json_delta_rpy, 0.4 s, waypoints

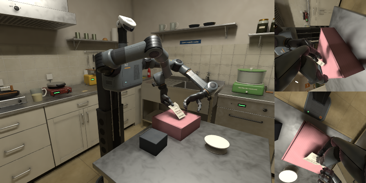R 375 123 155, 87 -19 -45, -40 25 -88, 0, tips 17 40 123, 24 51 125, 6 55 124, -13 48 121. L 499 189 131, 12 -77 -62, 99 14 1, 60, tips 17 -9 123, 27 -85 125, 6 -85 124, -16 -85 121. Base. Camera 727 -779 512, -56 78 -26, 81 58 -1

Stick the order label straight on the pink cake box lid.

{"right": {"position": {"x": 3.0, "y": -2.6, "z": -7.6}, "rotation": {"roll": 0.0, "pitch": 0.1, "yaw": -0.1}, "thumb": {"thumb_x": 3.1, "thumb_y": 11.1, "thumb_z": -3.8}, "index": {"index_x": -0.9, "index_y": -9.1, "index_z": -3.7}, "middle": {"middle_x": 0.0, "middle_y": -1.7, "middle_z": -1.3}, "ring": {"ring_x": -0.3, "ring_y": -0.1, "ring_z": 0.0}}, "left": {"position": {"x": -1.1, "y": -3.8, "z": -0.3}, "rotation": {"roll": -0.4, "pitch": -0.3, "yaw": 0.0}, "grip": 0.63, "thumb": {"thumb_x": -0.1, "thumb_y": 0.2, "thumb_z": 0.0}, "index": {"index_x": -0.2, "index_y": 1.0, "index_z": 0.0}, "middle": {"middle_x": 0.0, "middle_y": 0.6, "middle_z": 0.1}, "ring": {"ring_x": 0.4, "ring_y": -0.2, "ring_z": 0.0}}}
